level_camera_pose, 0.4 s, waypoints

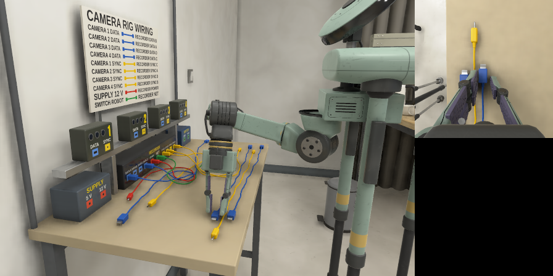R 24 354 709, -7 96 -27, -97 0 26, 26. Base. Camera 381, 0 23 97, 100 0 0
R506589427493596473403500526026 B500500500

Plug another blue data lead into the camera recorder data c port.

R507589427493596473403500526000
